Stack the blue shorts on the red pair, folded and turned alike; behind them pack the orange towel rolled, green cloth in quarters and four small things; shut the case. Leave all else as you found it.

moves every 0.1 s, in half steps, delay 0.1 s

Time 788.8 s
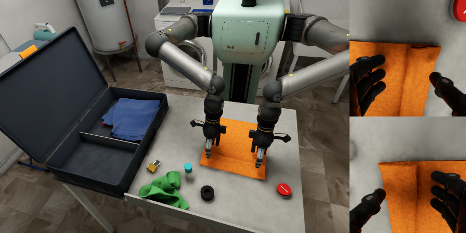C544 R518696398495599484531517594069t500456645i523543646m500543647r477543646e471596454 L565696383495599484469483406068t500543645i523458647m500458647r477458647e636596407

R496500483515500496500 L491502482514500497500
R496504485513500495500 L493504481514500497500
R495506487511500495500 L496506483514500497500
R493510487512500497500 L494508483511500495500
R495512487514500497500 L494510485511500495500
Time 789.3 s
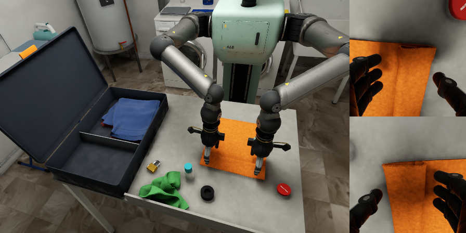C544 R517698394499600497531503595075t500453645i523545646m500546646r477546646e476598451 L564698378499600498469497405075t500547645i523454647m500454647r477455647e629598406

R498514490514500497500 L495514489511500495500
R499516496509500496500 L499518494512498497500
R498518500505500497500 L500518500508500498500
R499518502504500499500 L500518502
R500520502 L500518502502500500500
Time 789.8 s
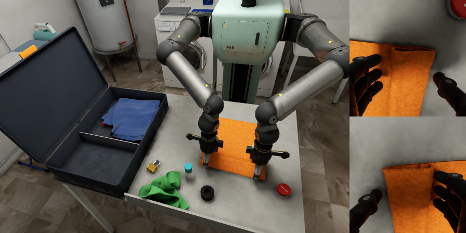C544 R516703392502600507531493595075t500453645i523545646m500546646r477546646e482602448 L563703376502600507469507405075t500547645i523454647m500454647r477455647e621601406

R500518502 L502518501
R500510502500500500500 L500512502
hold
Lt500501500
Rt500499500
Rt500502500i500498500m500498500r500498500 Lt500499500i500502500m500501500r500501500
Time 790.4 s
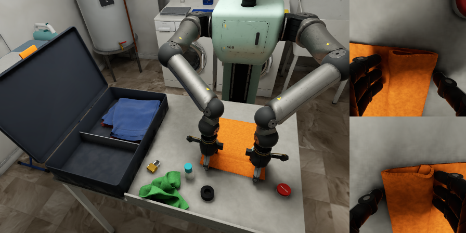C544 R516706392502600507531493595075t500453645i523546646m500546646r477546646e483605447 L563706376502600508469508405075t500547645i523454647m500454647r477455647e619604406

R500502500t500505500i500494500m500495500r500495500 L500498500t500495500i500505500m500505500r500504500
R497502497t500509500i500491500m500491500r500491500 L497498497t500492500i500509500m500508500r500508500
R497500497t500511500i500489500m500489500r500489500 L497498497t500489500i500511500m500511500r500510500
R498500499t500512500i500488500m500488500r500488500 L499498496t500489500i500512500m500512500r500512500
R500500498t500512500i500488500m500488500r500488500 L499498496t500488500i500512500m500512500r500512500
R500500498t500512500i500488500m500488500r500488500 L499498496t500492500i500506500m500507500r500507500
